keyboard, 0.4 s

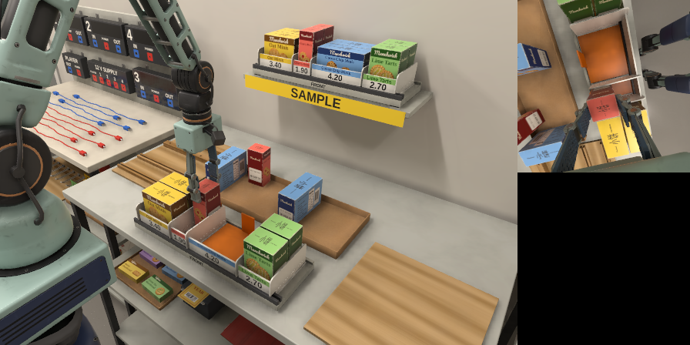R -135 527 788, 1 100 0, -59 1 -81, 53. Base. Camera 665, 0 52 85, 100 1 0

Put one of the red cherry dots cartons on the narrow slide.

> z10
